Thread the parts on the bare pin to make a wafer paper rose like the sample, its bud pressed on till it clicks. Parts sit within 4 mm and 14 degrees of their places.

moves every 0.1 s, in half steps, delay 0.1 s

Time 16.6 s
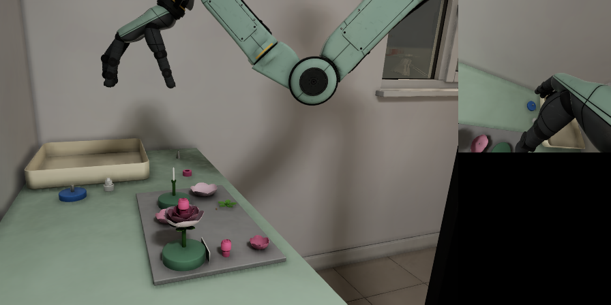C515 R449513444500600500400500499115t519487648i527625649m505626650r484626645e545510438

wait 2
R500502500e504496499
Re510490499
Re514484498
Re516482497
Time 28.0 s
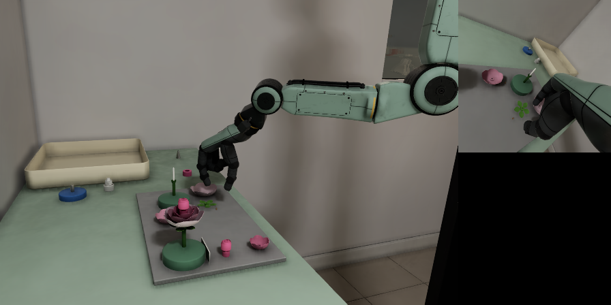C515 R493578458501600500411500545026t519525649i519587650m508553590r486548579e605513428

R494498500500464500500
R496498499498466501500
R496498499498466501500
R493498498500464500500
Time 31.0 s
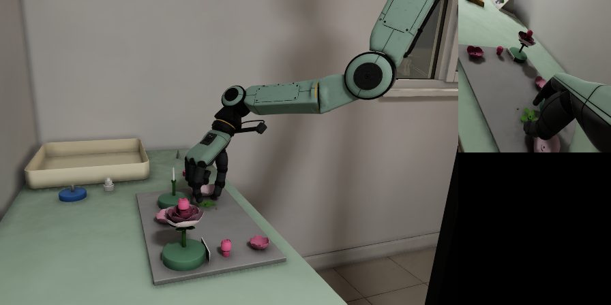C515 R488586456500600500431500427026t519525649i519587650m508552590r486548580e578507443

R500518500
R500510500
hold
hold
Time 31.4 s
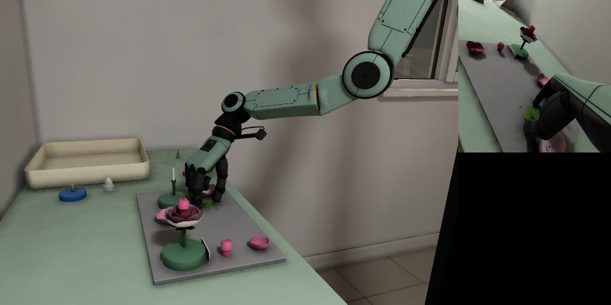C515 R488590456500600500431500428026t519525649i519587650m508552590r486548580e577507444

Rt500503500i500498500
Rt500506500i500495500
hold
Rt500505500i501494500
Rt500504500i501494500
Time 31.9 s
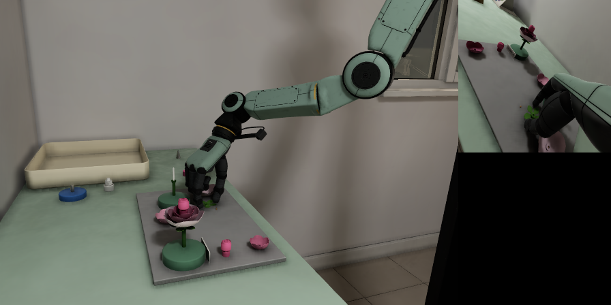C515 R488590456500600500431500428019t520530649i520584650m508552589r486548580e578507444

Rt500504500i501494500
Rt500504500i501494500
Rt500504500i501493500
Rt500504500i501493500
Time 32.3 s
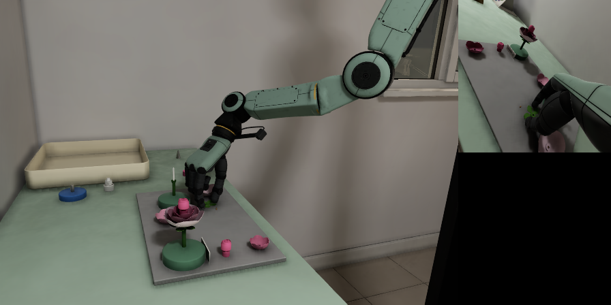C515 R488590456500600500431500428012t520535649i521580651m508552589r486548580e578507444

Rt500504500i501492499
Rt500504500i501491499
Rt500504500i501492499
Rt500501500i500496499
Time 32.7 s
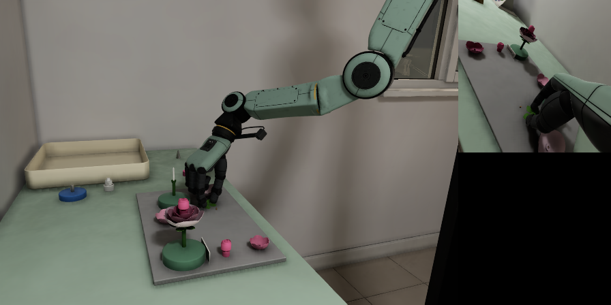C515 R488590456500600500431500428004t520539649i521573651m508552589r486548580e578507444

Rt500504498i501494497m500500498r500500498
Rt500511497i501489497m500500496r500500496
Rt500511497i501489497
Rm500500496r500500496
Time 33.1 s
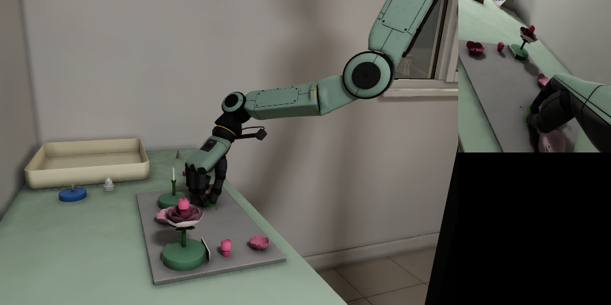C515 R488590456500600500431500428000t520541648i522569650m508552586r486549577e578507444

Rm500500496r500500497
Rm500500496r500500497
Rm500500496r500501497
hold
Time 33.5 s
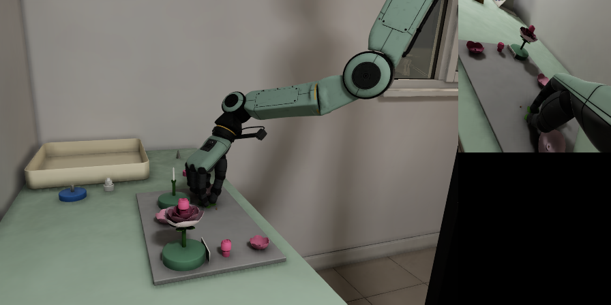C515 R488590456500600500431500428000t519542648i522568650m508553581r486549572e578507444

R500500500m500500496r500501497
R500492500
R500482500t501508498i501492498m500501497r500501497
R499466498500504500500t501505499i501496499
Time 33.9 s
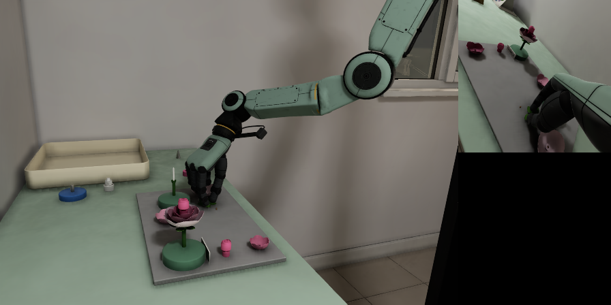C515 R488588457500600500431500428000t519542648i522568650m508553577r486550569e578507443

R500452494498510499500t501503499m500500501r500501500
R500440492495520497500t501504499m500500502r500500502
R496432493495528497500t500505498i500495498
R484434494493532496500t500506498i500494498
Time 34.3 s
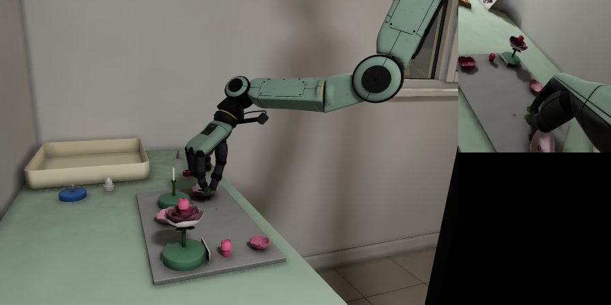C515 R488577455501600498423499436000t520542648i522568650m508553578r486551570e582509441

R472444498493534496500t500507498i501493498m500500499r500501499
R463452502493534496500t501508498i502492497m500500498r500501498
R459456502493532498500t501509498i502491497
R453458503493532498500i501491497
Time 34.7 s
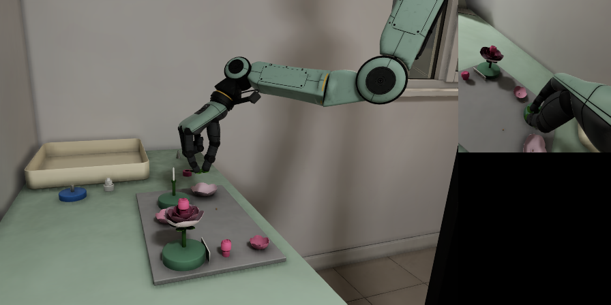C515 R481565455503600492409499458000t520542648i522568650m508554577r486551569e583509440

R448462507493534498500r500500499
R442472507493532498500
R437484506495528497500t501506498i501495498
R456506505498518499500t501507498i501494498
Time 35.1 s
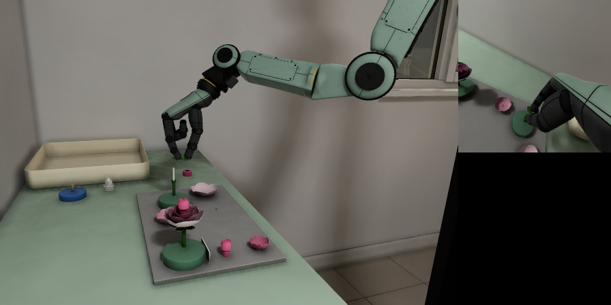C515 R469558456502599486402499481000t520542649i522568650m508553576r486551568e577507441

R480522502498510501500t501508498i501492498m500501499
R496520499t501509497i502491497
R500506500
Rt501506498i501494498
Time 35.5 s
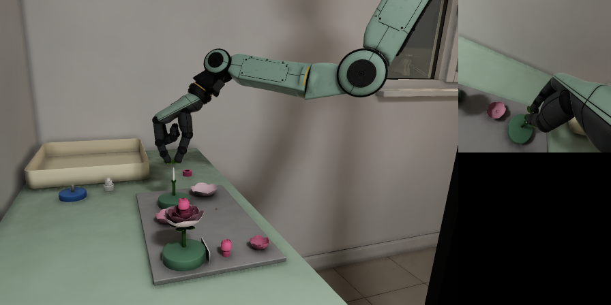C515 R465561456502599484401500488000t520542648i522568650m508554576r486551567e573506442

Rt500504499i500497499m500499502r500500501
Rm500499503r500499502
Rm500499504r500499503
hold
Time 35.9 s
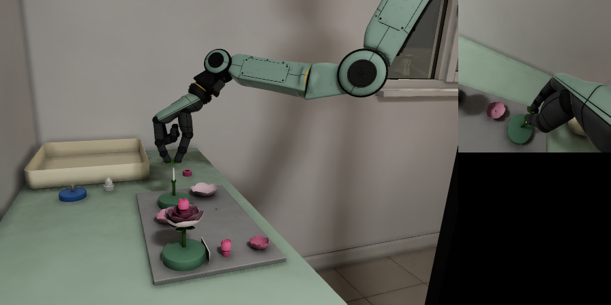C515 R465561456501599485401500488000t520542648i522568650m508553578r486551569e573506442

hold
R501504498509504502500
R503508497514506504500
R503510497509504504500m500500501r500500501
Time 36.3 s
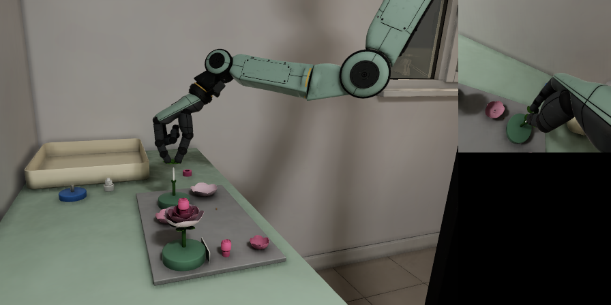C515 R465561456500599489401499490000t519542648i522568650m508553580r486550571e574506441

R502510499
R500512500502500501500
R500512500
R500514500
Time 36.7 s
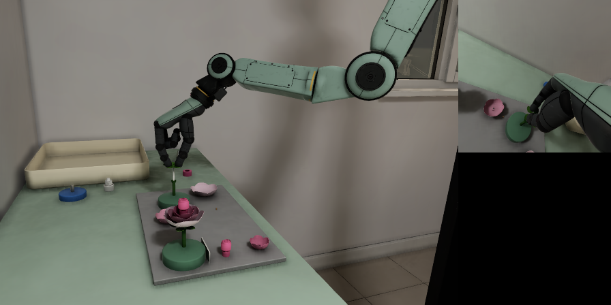C515 R465564456499600492400498491000t519542648i522568650m508553581r486551571e576507439

R500516500
R500518500
R500518500
R500518500
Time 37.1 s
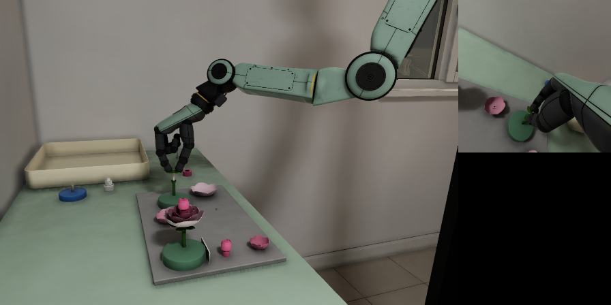C515 R465567456499600492400498491000t520542648i522568650m508553581r486551571e576507439

R500518500
R500516500
R500516500
R500512500
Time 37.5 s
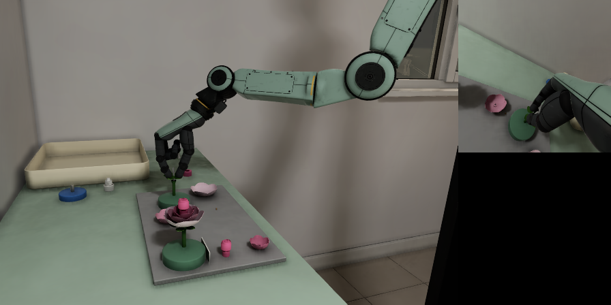C515 R465571456499600492400498491000t520542648i522568650m508553581r486551571e576507439

hold
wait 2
Rt500502499i500499499m500500501r500499501
Rt500495500i499506500m500499504r500499504
Rt500488500i498514500m500499505r500499506
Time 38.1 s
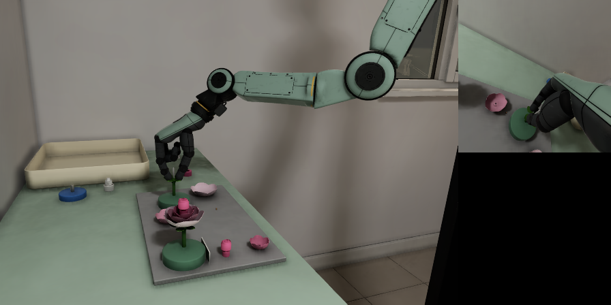C515 R465572456498600492400498491000t520542648i522568650m508553581r486550572e576507439

Rt500485501i498517501m500500503r500499506
Rm500500503r500499504
Rt500495500i499505500m500500503
Rr500500501
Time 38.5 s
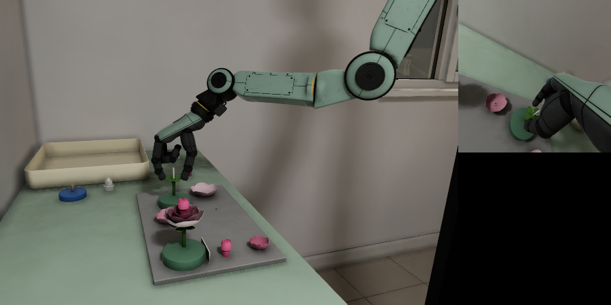C515 R465572456498600492400498491023t519527649i520585650m508552587r486548579e576507439

Rm499500502
hold
Rm500500501
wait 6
R500496500
R500486500
R500474500
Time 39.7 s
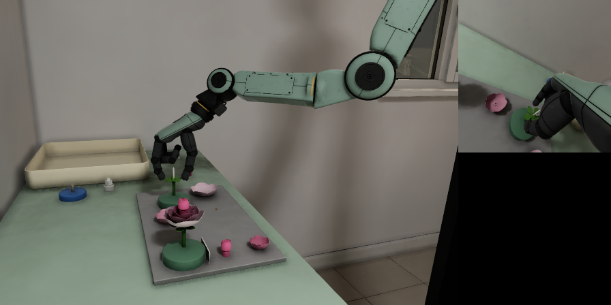C515 R465572456498600492400498491023t519527649i519586650m508552589r486549580e576507439

R500464500
R500462500
R500468500
R500480500
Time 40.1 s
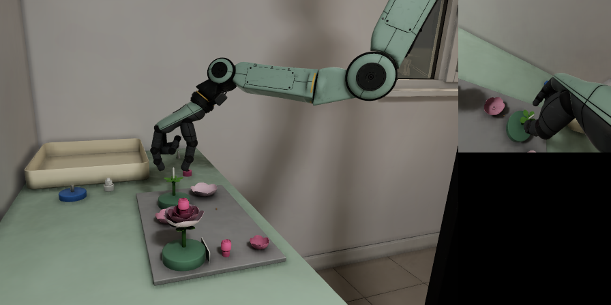C515 R465565456498600492400497491023t519527649i519586650m508552589r486549580e577507439

R500490500
hold
hold
hold
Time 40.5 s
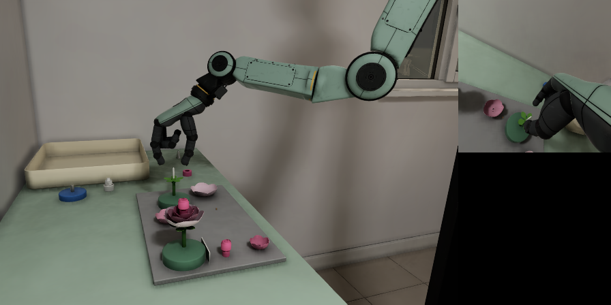C515 R465562456498600492400498491023t519527649i519586650m508552589r486549580e577507439

hold
Rt500499500i500502500m500500501
Rt500491502i501511502m499501511
Rt500477502i505525502m498517541
Rt500468500i509532499m497551555
Rt500471497i507522498m499566543
Ri506514497m502548517
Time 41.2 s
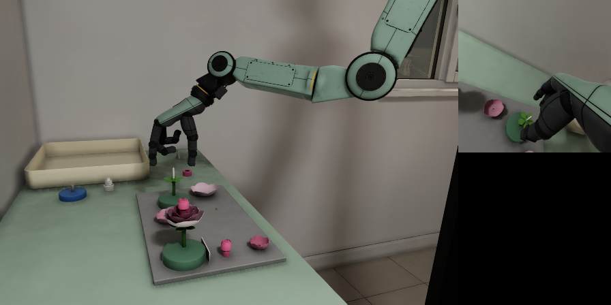C515 R465562456498600492400498491067t519504651i524611652m506570633r486549580e577507439

Rm503526502
Rm502511500
hold
hold
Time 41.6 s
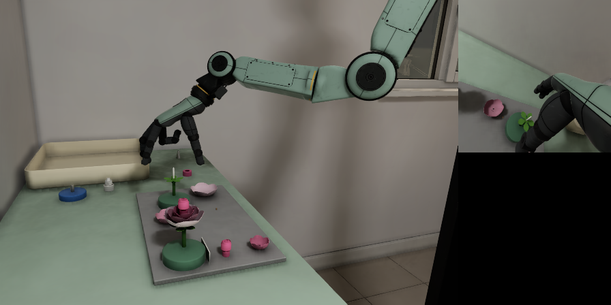C515 R465562456498600492400498491115t519488648i530625649m508623650r486549580e577507439

Rm500501500
hold
R504500505t500507501i500494501m500498500
R516502518500504500500t500510501i500491501m500494500
R530504533502512499500t500512501i500489501m500491500
R547508547504520499500t500511500i500490500m500489500
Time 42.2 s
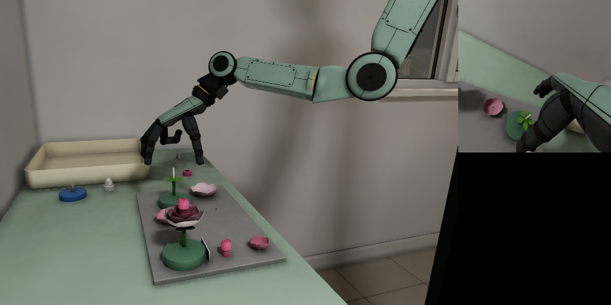C515 R466562458498600492400498492108t519494649i530619650m508623650r486549580e578507439

R556514555505524496500t500504500i500490500m500489500
R556526557507528496500t500504500i500496500m500495500
R548542549508530498500t500503500i500497500m500496500
R536558537508528498500t500503500i501500500m500499500
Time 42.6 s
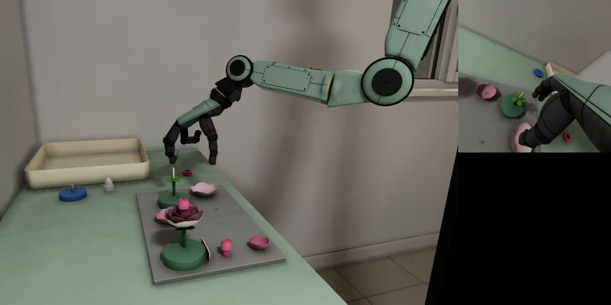C515 R478566469499600496400499510087t519503649i530607650m508610650r486549580e587510438

R524560524506522498500t500510500i500495500m500495500r500500498
R512550511504512499500t500501500i500499500m500498500r500500501
R505534503504506499500t500498500m500498500r500500501
R500516500t500496500i500502500r500500501
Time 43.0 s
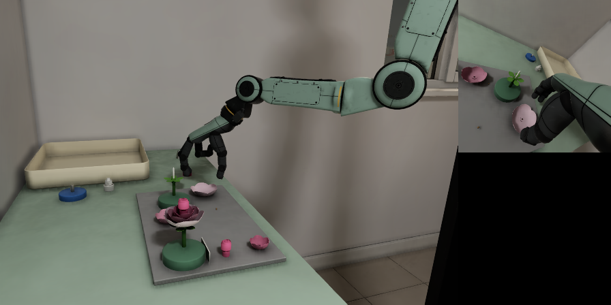C515 R483578475500600499403500526076t519510649i531604650m508607650r486549579e591511436

hold
hold
hold
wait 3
R500510500
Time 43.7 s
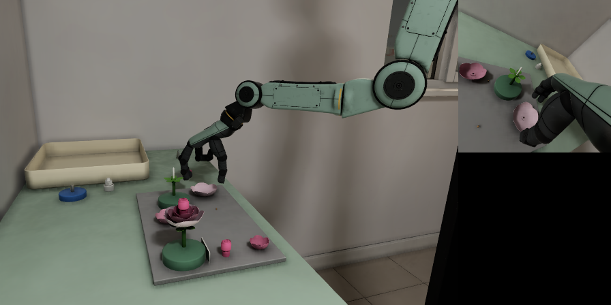C515 R483580475500600500404500527081t519506649i531606650m508606650r486549580e591511436

R500520500
R500528500
R500528500
R502524499
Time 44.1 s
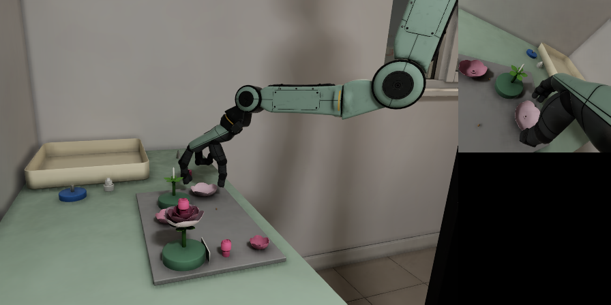C515 R483583475500600500404500527081t519506649i531606650m508606650r486549580e590511436

R502518499
R500510500
hold
R500500500
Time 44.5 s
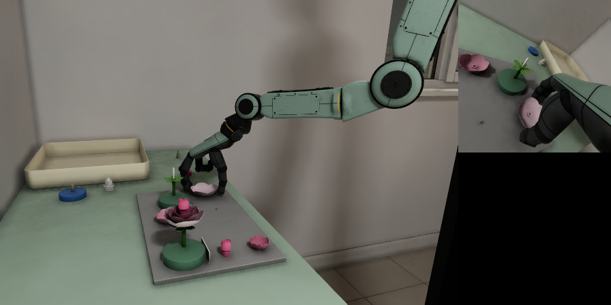C515 R484588475500600500404500527081t519506649i531606650m508606650r486549580e590511436

hold
Rt500501500i500499500m500498500
Rt500504500i500496500m500495500
Rm500495500
Rt500504500i500496500m500495500
Rt500503500i500496500m500496500
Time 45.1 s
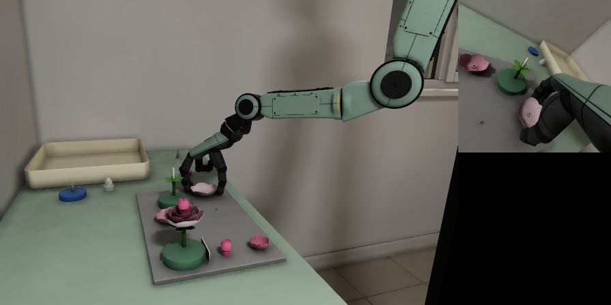C515 R484588475500600500404500527073t519510649i531603650m508602650r486549580e590511436

Rt500503500i500496500
Rt500500499i500501500m500500499
Rr500500499
Rr500500498
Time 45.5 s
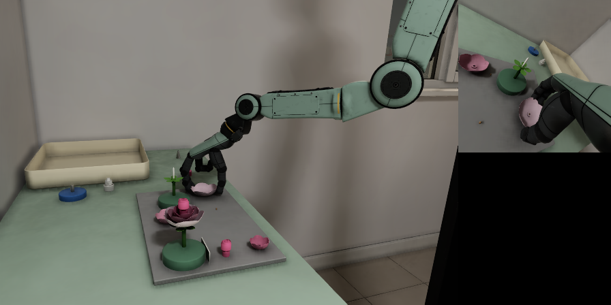C515 R484588475500600500404500527070t519511649i531600650m508599650r486549580e590511436

Rt500501501i500499500m500498501
hold
Rm500498500
Rt500502500
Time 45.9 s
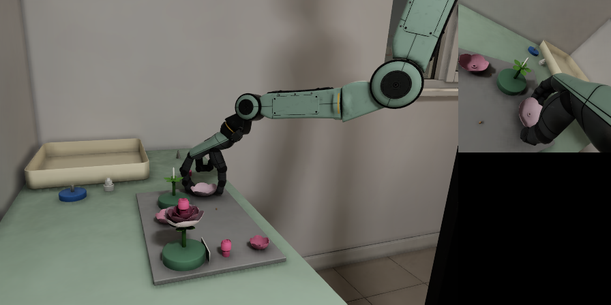C515 R484588475500600500404500527071t520510649i531601650m508599650r486549578e590511436

R500498500
R500490500
R500480500
R500464500498496501500
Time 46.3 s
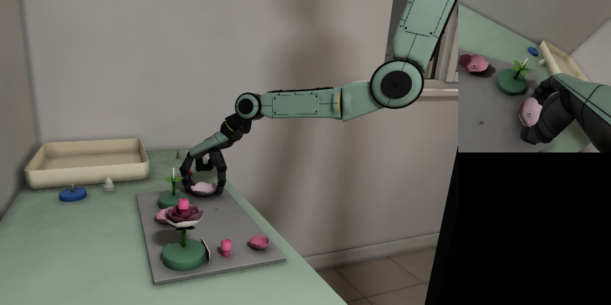C515 R483587475500600500404500527070t520511649i531601650m508599650r486549578e590511436

R499446498498490501500
R491426490501480502500
R477416480501472504500
R461422466499468504500
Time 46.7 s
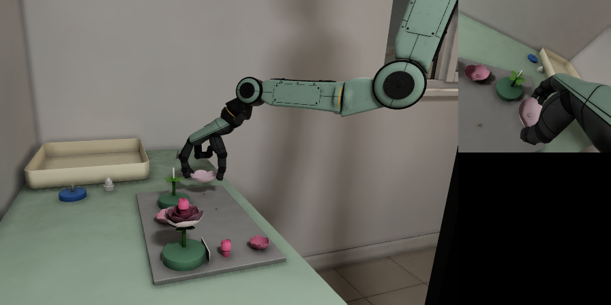C515 R482573474498600500401498516070t520511649i531601650m508599650r486549578e591511436

R446436451499466502500
R440450445499468502500
R440462445499472502500
R454482455499482502500
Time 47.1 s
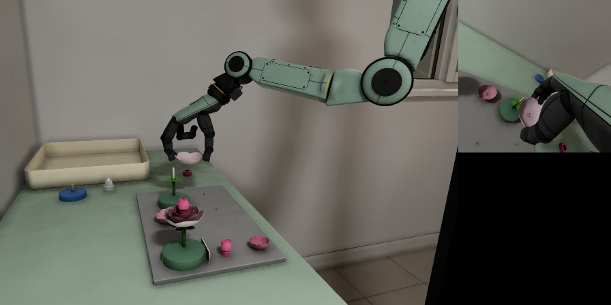C515 R472561465496600500400496495070t520511649i531601650m508599650r486549578e584509438

R469500474499492502500
R486506487
hold
hold
